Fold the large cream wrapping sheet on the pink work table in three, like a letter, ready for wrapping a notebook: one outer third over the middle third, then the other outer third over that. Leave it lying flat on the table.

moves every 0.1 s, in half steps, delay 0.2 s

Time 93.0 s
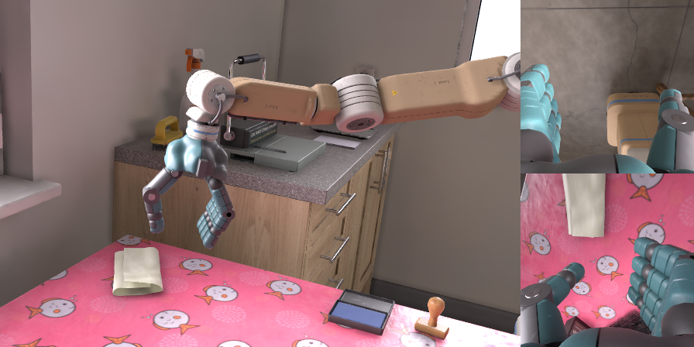C517 R473612529487599497597514522077t500448681i543551684m514551684r486551684l457551684e558551567 L697651384500600501407500538157t500597680i543407683m514407683r486407683l457407683e735582458

hold
Rt500501500i500500499m500500499r500500499l500500499
R509496506499500502500t500506500i500498500m500498500r500498500l500498500
R506498507499498504500t500504500i500496500m500496500r500496500l500496500
R501500509497498507500t500504499i500495500m500495500r500495500l500495500
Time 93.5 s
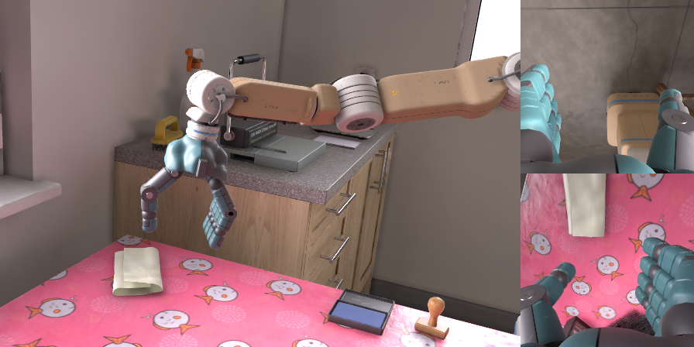C517 R473612529486599497597514522098t500437681i543561684m514561684r486561684l457561684e558551567 L697651384500600501407500538157t500597680i543407683m514407683r486407683l457407683e735582458

R496502509496498509500t500504500i500495500m500495500r500495500l500495500
R494504510498498510500t500504500i500495500m500495500r500495500l500495500
R489506511497498512500t500505500i500495500m500495500r500495500l500495500
R487508510497498514500i500495500m500495500r500495500l500495500
R485510511494496515500t500505500i500495500m500495500r500495500l500495500
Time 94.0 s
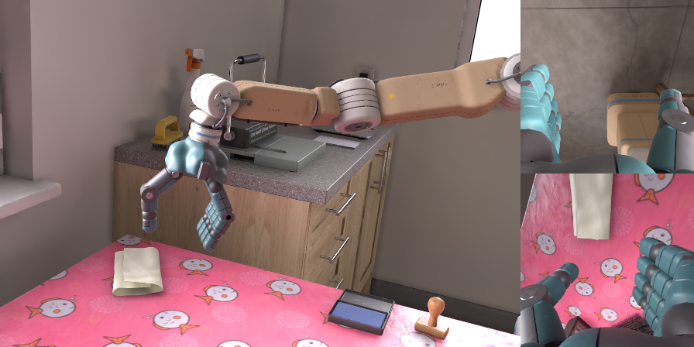C517 R472614531480598495595520523087t500442681i543555684m514555684r486555684l457555684e558553574 L697651384500600501407500538157t500597680i543407683m514407683r486407683l457407683e735582458

R485510511494496515500t500505500i500495500m500495500r500495500l500495500
R484510513496496516500t500505500i500495500m500495500r500495500l500495500
R485508511496496516500t500505500i500495500m500495500r500495500l500495500
R485510511494496515500t500505500i500495500m500495500r500495500l500495500
R485510511494498515500t500505500i500495500m500495500r500495500l500495500
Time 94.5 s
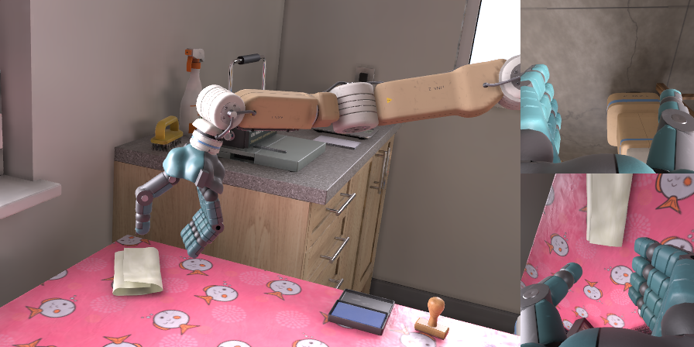C517 R466618533468594491591533525074t500448681i543548684m514548684r486548684l457548684e559556582 L697651384500600501407500538157t500597680i543407683m514407683r486407683l457407683e735582458

R484512513496498516500t500505500i500495500m500495500r500495500l500495500
R482512512496496516500t500505500i500495500m500495500r500495500l500495500
R482514512495496513500t500505500i500495500m500495500r500495500l500495500
R485512511494496515500t500505500i500495500m500495500r500495500l500495500
R484512513496496516500t500505500i500495500m500495500r500495500l500495500
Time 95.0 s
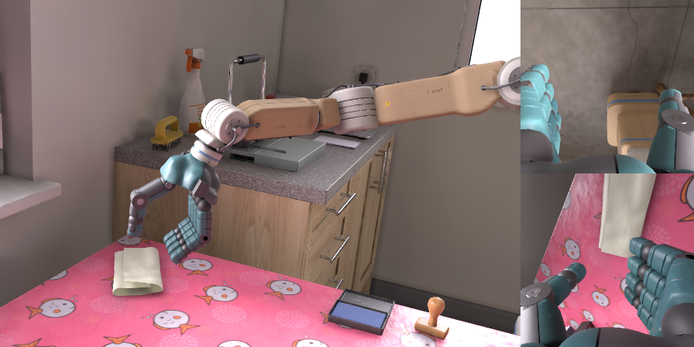C517 R460622535456589486584547527061t500454681i543541684m514541684r486541684l457541684e561558589 L697651384500600501407500538157t500597680i543407683m514407683r486407683l457407683e735582458

R482512512496496516500t500508500i500495500m500495500r500495500l500495500
R483514511494498515500t500506500i500495500m500495500r500495500l500495500
R485514511495498513500t500508500i500495500m500495500r500495500l500495500
R487514512495498513500i500495500m500495500r500495500l500495500
R489510511496498511500t500506500i500495500m500495500r500495500l500495500
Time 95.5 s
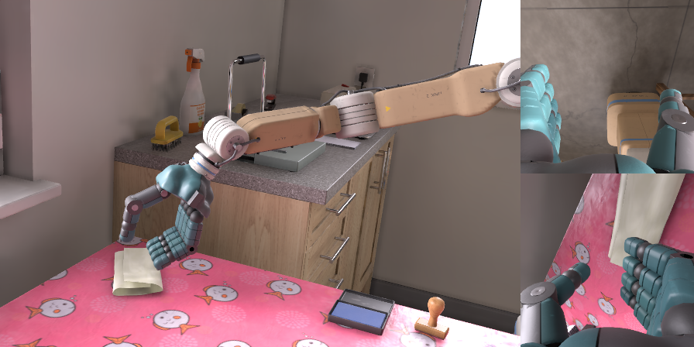C517 R454627538445581481577558527047t500461681i543534684m514534684r486534684l457534684e563562592 L697651384500600501407500538157t500597680i543407683m514407683r486407683l457407683e735582458

R494508510496498509500t500506500i500495500m500495500r500495500l500495500
R497506507497498507500t500506500i500495500m500495500r500495500l500495500
R502504507t500506500i500495500m500495500r500495500l500495500
R505504504499500504500t500506500i500495500m500495500r500495500l500495500
R509514504497500507500t500506500i500495500m500495500r500495500l500495500
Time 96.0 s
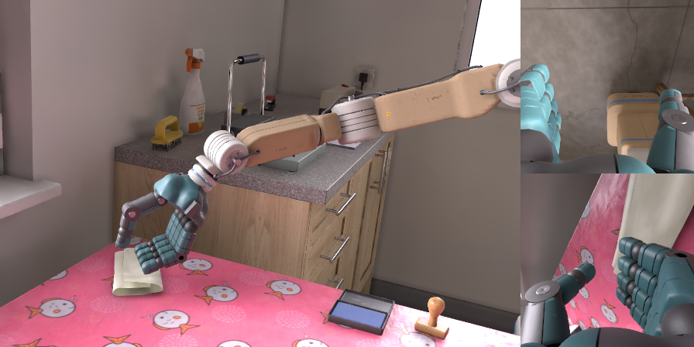C517 R450631540438575477570566526032t500469681i543526684m514526684r486526684l457526684e564565594 L697651384500600501407500538157t500597680i543407683m514407683r486407683l457407683e735582458

R511526504496500511500t500506500i500495500m500495500r500495500l500495500
R510530506495500513500t500506500i500495500m500495500r500495500l500495500
R511530504495500513500t500506500i500495500m500495500r500495500l500495500
R513530505497500514500t500506500i500495500m500495500r500495500l500495500
R512526503496500511500t500506500i500495500m500495500r500495500l500495500
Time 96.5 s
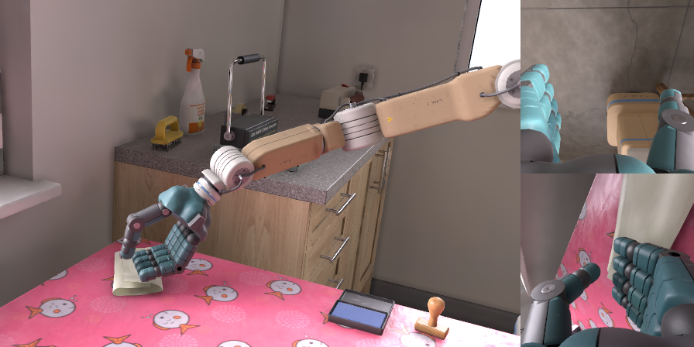C517 R451639541432569474565572524015t500477681i543518684m514518684r486518684l457518684e568571597 L697651384500600501407500538157t500597680i543407683m514407683r486407683l457407683e735582458

R507520503496500509500t500506500i500495500m500495500r500495500l500495500
R506516502496500511500t500506500i500495500m500495500r500495500l500495500
R506512502496500511500t500506500i500495500m500495500r500495500l500495500
R507512503496500511500t500506500i500495500m500495500r500495500l500495500
R507502503496500509500t500506500i500495500m500495500r500495500l500495500
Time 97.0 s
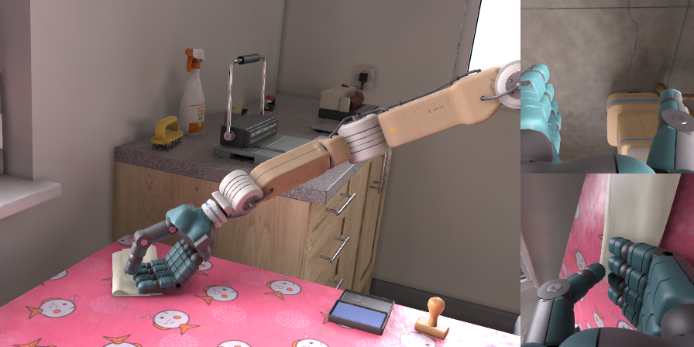C517 R452646541426560471557580521000t500485681i543511684m514511684r486511684l457511684e571578598 L697651384500600501407500538157t500597680i543407683m514407683r486407683l457407683e735582458

R507502503496500509500t500506500i500495500m500495500r500495500l500495500
Rt500505498i500499499m500499499r500499499l500499499
Rt500512494i500495498m500495498r500495498l500495498
R501506503501502496500t500520490i500492496m500492496r500492496l500492496
R501510503503502493500t500524488i500490496m500490496r500490496l500490496
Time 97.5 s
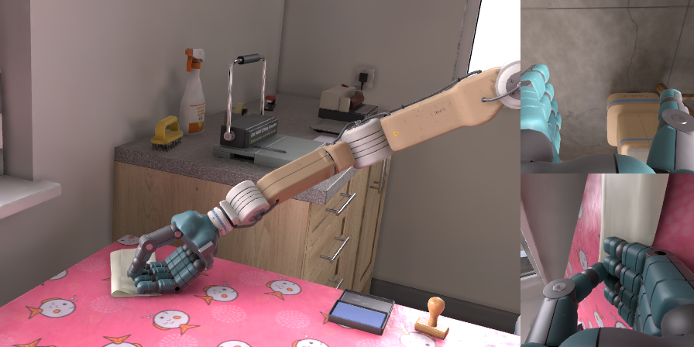C517 R453646541422555470551583520000t500489681i543506684m514506684r486506684l457506684e572579599 L697651384500600501407500538157t500597680i543407683m514407683r486407683l457407683e734581458

R499508502504502491500t500523488
R499506502504502491500
R502504501502502494500
hold
hold
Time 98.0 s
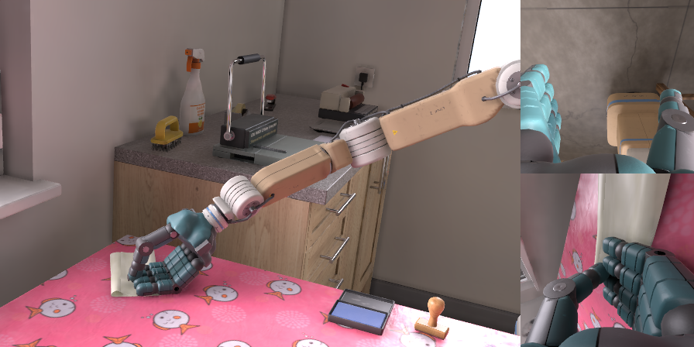C517 R452648541427562472558578522000t500490680i543504683m514504683r486504683l457504683e571578595 L697651384500600501407500538157t500597680i543407683m514407683r486407683l457407683e734581458

hold
hold
R503476503502500494500
R502454501504500491500
R503440499503500493500t500515492i500496497m500496497r500496497l500496497
R509444499502500494500t500507497i500500499m500500499r500500499l500500499
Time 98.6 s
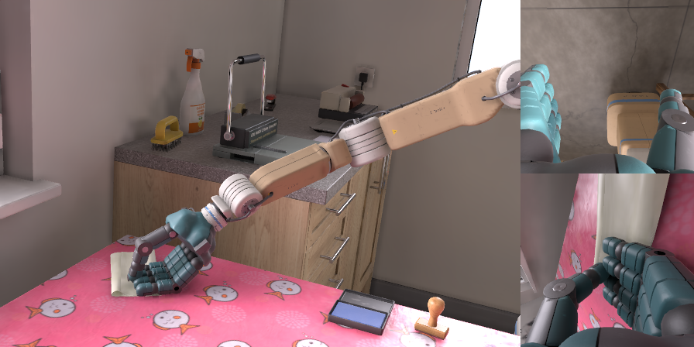C517 R453647541428565473560576523000t500490680i543504683m514504683r486504683l457504683e570576596 L697651384500600501407500538157t500597680i543407683m514407683r486407683l457407683e735582458

R514446497501502492500t500494500i500509500m500507500r500507500l500509500
R519450495503502488500t500497500i500503500m500503500r500503500l500503500
R524450494506502485500t500492500i500507500m500507500r500507500l500507500
R529452492507504483500t500497500i500502500m500502500r500502500l500502500
R533454492505504481500t500492500i500507500m500507500r500507500l500507500
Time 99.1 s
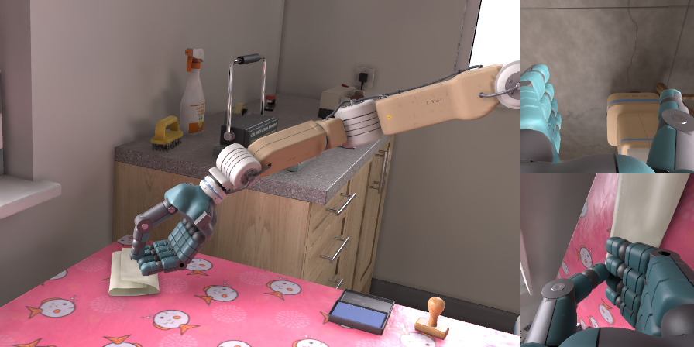C517 R454634540434571476567571524000t500488680i543509683m514509683r486509683l457509683e566567600 L697651384500600501407500538157t500597680i543407683m514407683r486407683l457407683e735582458

R536456490506504479500t500497500i500503500m500503500r500503500l500503500
R538458491506504479500t500492500i500507500m500507500r500507500l500507500
R536458490507504477500t500497500i500502500m500502500r500502500l500502500
R535464492507504477500t500493500i500507500m500507500r500507500l500507500
R536466490506504479500t500497500i500502500m500502500r500502500l500502500
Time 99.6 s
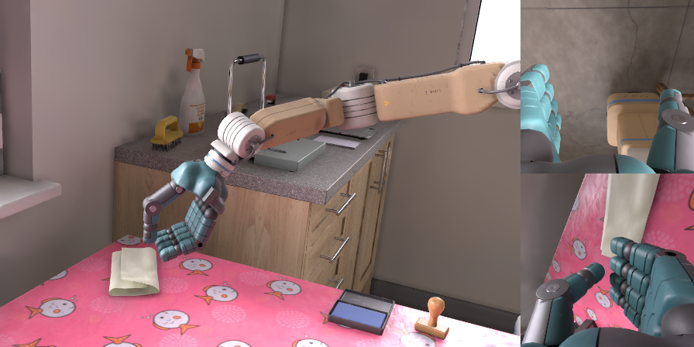C517 R463623537446583483579556525008t500482680i543516683m514516683r486516683l457516683e563557601 L697651384500600501407500538157t500597680i543407683m514407683r486407683l457407683e735582458

R535470492506504479500t500492500i500507500m500507500r500507500l500507500
R535470492507504477500t500497500i500502500m500502500r500502500l500502500
R535474492507504477500t500493500i500507500m500507500r500507500l500507500
R536478490504506478500t500497500i500502500m500502500r500502500l500502500
R533482492504506478500t500493500i500507500m500507500r500507500l500507500
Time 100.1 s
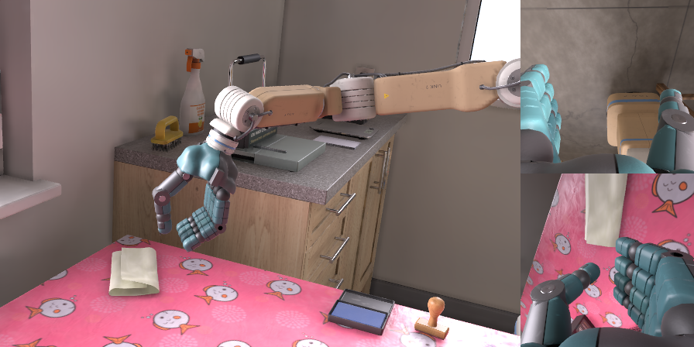C517 R472616535464593490589537525023t500474680i543523683m514523683r486523683l457523683e561553594 L697651384500600501407500538157t500597680i543407683m514407683r486407683l457407683e735582458

R530486495505504481500t500497500i500502500m500502500r500502500l500502500
R526488495504502484500t500493500i500507500m500507500r500507500l500507500
R519488497503502488500t500497500i500502500m500502500r500502500l500502500
R497488497503502493500t500493500i500507500m500507500r500507500l500507500
R481490495502502494500t500489500i500510500m500510500r500510500l500510500
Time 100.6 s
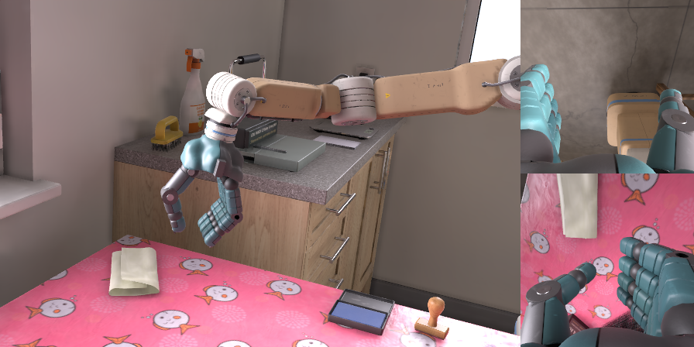C517 R480612532482598495596519523035t500469681i543529684m514529684r486529684l457529684e559553585 L697651384500600501407500538157t500597680i543407683m514407683r486407683l457407683e735582458

R487492495t500484500i500515500m500515500r500515500l500515500
Rt500481500i500517500m500517500r500517500l500517500
Rt500480500i500518500m500518500r500518500l500518500
Rt500481500i500516500m500516500r500516500l500516500
R503496503i500511500m500511500r500511500l500511500
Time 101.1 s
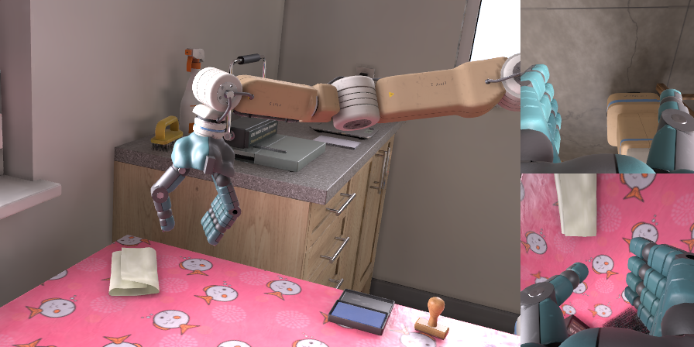C517 R477611531487599497597513522065t500454681i543545684m514545684r486545684l457545684e558552574 L697651384500600501407500538157t500597680i543407683m514407683r486407683l457407683e735582458

hold
hold
R507496503499500502500t500500499i500500499m500500499r500500499l500500499
R507496505t500505500i500498500m500498500r500498500l500498500
R504498506499500504500t500503500i500496500m500496500r500496500l500496500
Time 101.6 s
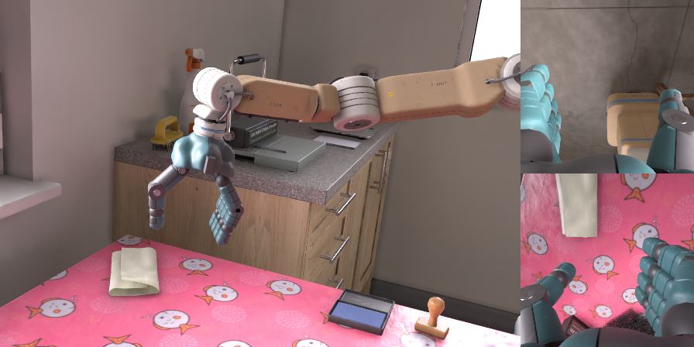C517 R477611531487599497597514522099t500437681i543561684m514561684r486561684l457561684e558552575 L697651384500600501407500538157t500597680i543407683m514407683r486407683l457407683e735582458

R499498504498500506500t500504500i500495500m500495500r500495500l500495500
R493500506499500508500t500504500i500495500m500495500r500495500l500495500
R491502507498500510500i500495500m500495500r500495500l500495500
R486506508497498512500t500504500i500495500m500495500r500495500l500495500
R482506508497498514500t500504500i500495500m500495500r500495500l500495500
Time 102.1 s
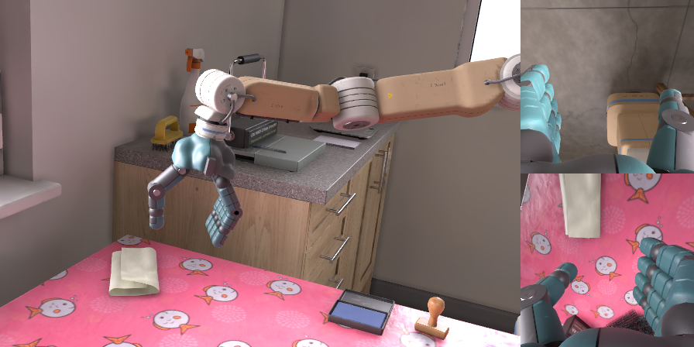C517 R475612531482598496596519522089t500441681i543555683m514555683r486555683l457555683e558553578 L697651384500600501407500538157t500597680i543407683m514407683r486407683l457407683e735582458

R479506505494498515500t500504500i500495500m500495500r500495500l500495500
R479506505494500515500t500507500i500495500m500495500r500495500l500495500
R478508506496500516500t500504500i500495500m500495500r500495500l500495500
R478510506496498516500t500507500i500495500m500495500r500495500l500495500
R478510506496498516500t500505500i500495500m500495500r500495500l500495500
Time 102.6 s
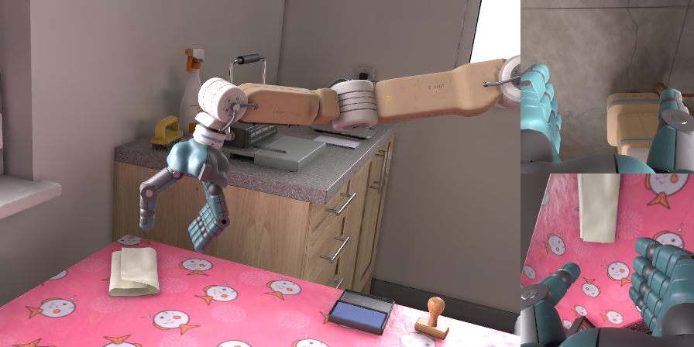C517 R468615532470595492592531522076t500446681i543548684m514548684r486548684l457548684e559555583 L697651384500600501407500538157t500597680i543407683m514407683r486407683l457407683e735582458

R480510507497500514500t500507500i500495500m500495500r500495500l500495500
R478508506497500514500i500495500m500495500r500495500l500495500
R478510506496498516500t500507500i500495500m500495500r500495500l500495500
R477510508496498516500i500495500m500495500r500495500l500495500
R477510508496500516500t500507500i500495500m500495500r500495500l500495500
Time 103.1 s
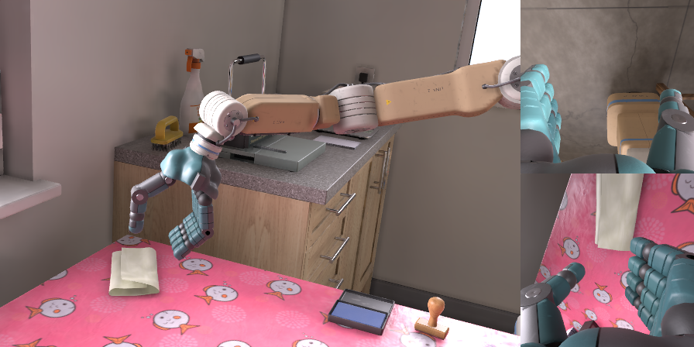C517 R462619533459591490588542522064t500452681i543542684m514542684r486542684l457542684e560557584 L697651384500600501407500538157t500597680i543407683m514407683r486407683l457407683e735582458

R478510506496500516500i500495500m500495500r500495500l500495500
R478514506496498516500t500506500i500495500m500495500r500495500l500495500
R478512506496498516500t500506500i500495500m500495500r500495500l500495500
R478512506496500516500t500506500i500495500m500495500r500495500l500495500
R478512506496500516500t500506500i500495500m500495500r500495500l500495500
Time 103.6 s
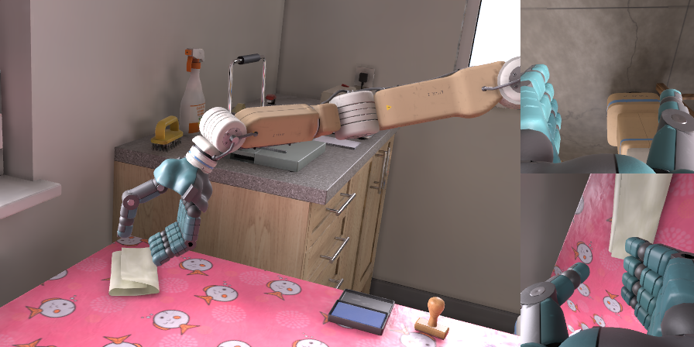C517 R453624535446583485580556522048t500460681i543534684m514534684r486534684l457534684e562562586 L697651384500600501407500538157t500597680i543407683m514407683r486407683l457407683e735582458

R480512507497498514500t500506500i500495500m500495500r500495500l500495500
R483510506497498512500t500506500i500495500m500495500r500495500l500495500
R487508506496500511500t500506500i500495500m500495500r500495500l500495500
R491508505496500509500t500506500i500495500m500495500r500495500l500495500
R496504505499500508500t500506500i500495500m500495500r500495500l500495500
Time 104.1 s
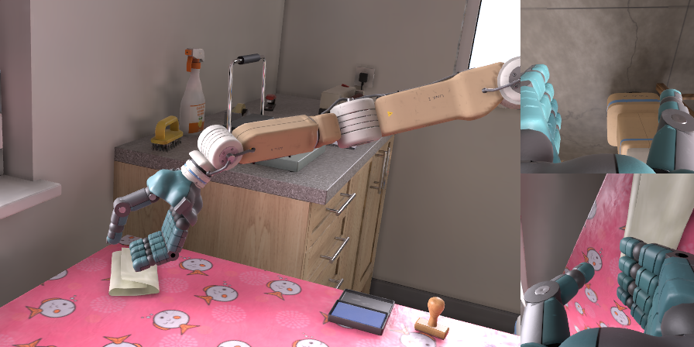C517 R447628535438576483573565521035t500467681i543527684m514527684r486527684l457527684e562565584 L697651384500600501407500538157t500597680i543407683m514407683r486407683l457407683e735582458

R501500503t500506500i500495500m500495500r500495500l500495500
R505504504499500504500t500506500i500495500m500495500r500495500l500495500
R509514506496500511500t500506500i500495500m500495500r500495500l500495500
R513528505495500519500t500506500i500495500m500495500r500495500l500495500
R515536506494500521500t500506500i500495500m500495500r500495500l500495500
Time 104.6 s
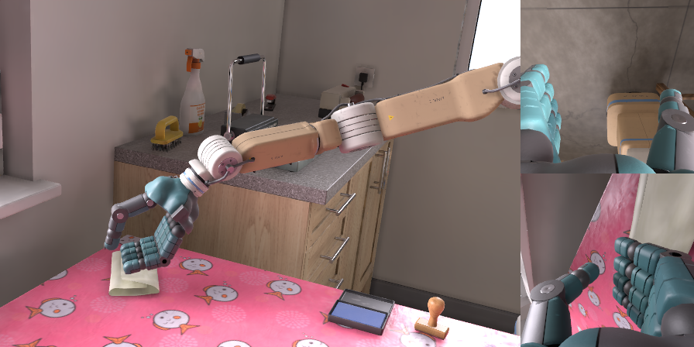C517 R444631536433572481569569520020t500475681i543520684m514520684r486520684l457520684e563567583 L697651384500600501407500538157t500597680i543407683m514407683r486407683l457407683e735582458

R513534505495500519500t500506500i500495500m500495500r500495500l500495500
R512534503496500516500t500506500i500495500m500495500r500495500l500495500
R508530501496500509500t500506500i500495500m500495500r500495500l500495500
R506524500498500506500t500506500i500495500m500495500r500495500l500495500
R506518500t500506500i500495500m500495500r500495500l500495500
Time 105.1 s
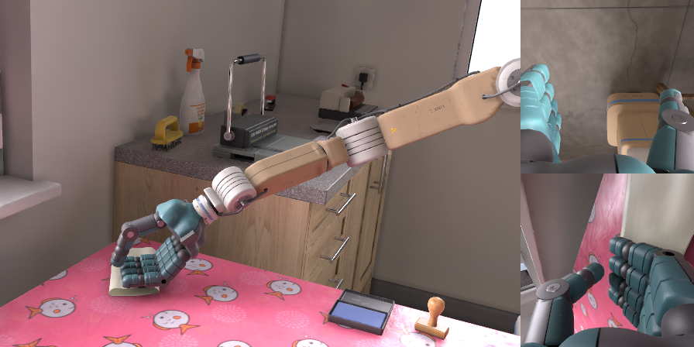C517 R446641537422559478557581516005t500482681i543513684m514513684r486513684l457513684e568576588 L697651384500600501407500538157t500597680i543407683m514407683r486407683l457407683e735582458

R507516503t500506500i500495500m500495500r500495500l500495500
R506512502t500506500i500495500m500495500r500495500l500495500
R506508502501500498500t500506498i500498499m500498499r500498499l500498499
R506508502501500496500t500513494i500495498m500495498r500495498l500495498
Rt500521489i500492496m500492496r500492496l500492496
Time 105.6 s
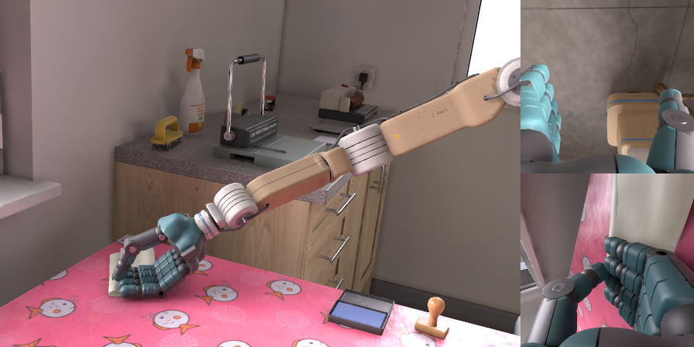C517 R446646536421557477555582516000t500488682i543506684m514506684r486506684l457506684e570579584 L697651384500600501407500538157t500597680i543407683m514407683r486407683l457407683e735582458

Rt500524488i500490496m500490496r500490496l500490496
Rt500523488
Rt500523488i500491496m500491496r500491496l500491496
hold
hold
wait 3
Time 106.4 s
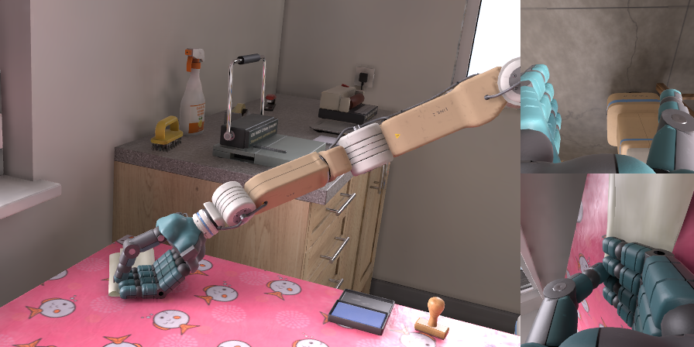C517 R446647536423560478557580517000t500490681i543504683m514504683r486504683l457504683e569579583 L697651384500600501407500538157t500597680i543407683m514407683r486407683l457407683e734582458

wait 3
R503478503499502497500
R501454503501502492500
R502436501502502494500t500516492i500496497m500496497r500496497l500496497
R510436502501500496500t500507497i500500499m500500499r500500499l500500499
R517440500501500492500t500494500i500509500m500507500r500507500l500509500
R522442498503500488500t500498500i500503500m500503500r500503500l500503500
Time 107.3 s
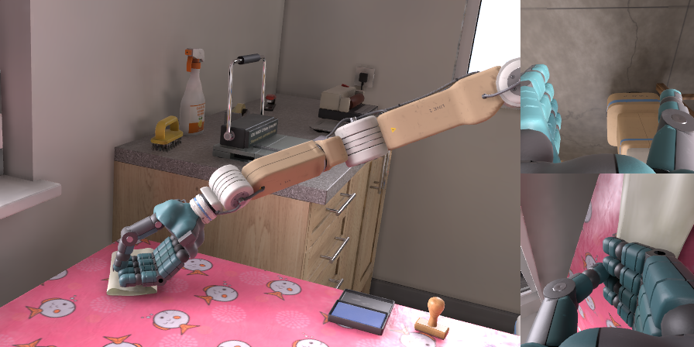C517 R446637536426564479562577518000t500490680i543505683m514505683r486505683l457505683e567573589 L697651384500600501407500538157t500597680i543407683m514407683r486407683l457407683e735582458

R530444495504500484500t500493500i500507500m500507500r500507500l500507500
R538446496506502479500t500497500i500502500m500502500r500502500l500502500
R541448495505502476500t500493500i500507500m500507500r500507500l500507500
R543450495505502476500t500497500i500502500m500502500r500502500l500502500
R543452495506502474500t500493500i500507500m500507500r500507500l500507500
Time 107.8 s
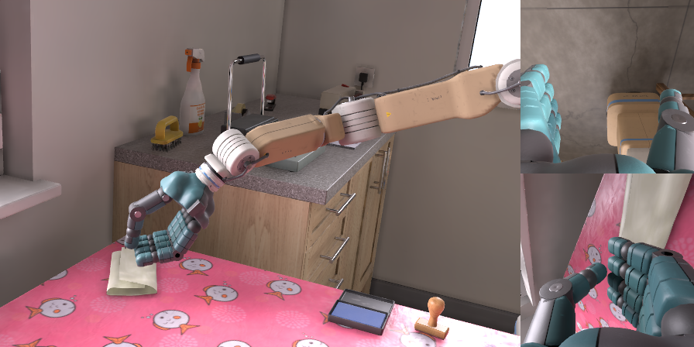C517 R453626535435574483572567519001t500485680i543512683m514512683r486512683l457512683e564565594 L697651384500600501407500538157t500597680i543407683m514407683r486407683l457407683e735582458

R543454493506500474500t500497500i500502500m500502500r500502500l500502500
R543458493506500474500t500493500i500507500m500507500r500507500l500507500
R543462495506502474500t500497500i500502500m500502500r500502500l500502500
R543464493506502474500t500493500i500507500m500507500r500507500l500507500
R543468493506502474500t500497500i500502500m500502500r500502500l500502500
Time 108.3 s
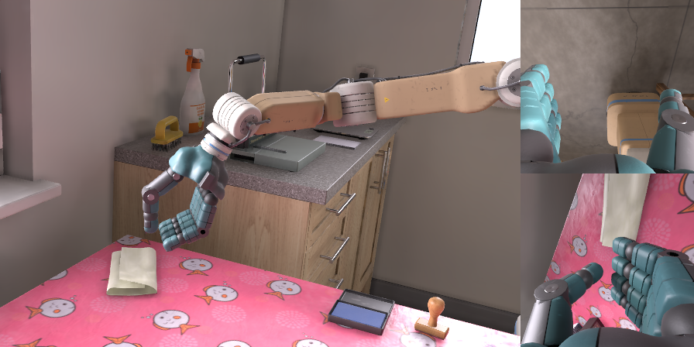C517 R464615533454588488585548521014t500479681i543519683m514519683r486519683l457519683e561555594 L697651384500600501407500538157t500597680i543407683m514407683r486407683l457407683e735582458

R545470496506502474500t500493500i500506500m500506500r500506500l500506500
R543476495506500474500t500497500i500501500m500501500r500501500l500501500
R543480495506500474500t500493500i500507500m500507500r500507500l500507500
R541484495505502476500t500498500i500502500m500502500r500502500l500502500
R534486496505502481500t500493500i500507500m500507500r500507500l500507500
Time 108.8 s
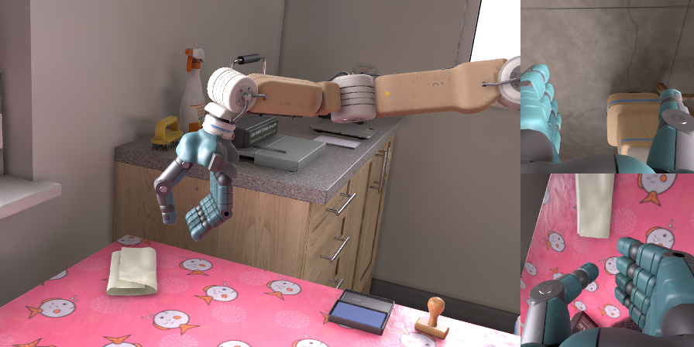C517 R475609531475597494594526523026t500473681i543524684m514524684r486524684l457524684e559552587 L697651384500600501407500538157t500597680i543407683m514407683r486407683l457407683e735582458

R522488498504502484500t500498500i500501500m500501500r500501500l500501500
R500490496502502490500t500493500i500506500m500506500r500506500l500506500
R483490493500500494500t500489500i500510500m500510500r500510500l500510500
R489492496t500484500i500515500m500515500r500515500l500515500
Rt500481500i500518500m500518500r500518500l500518500
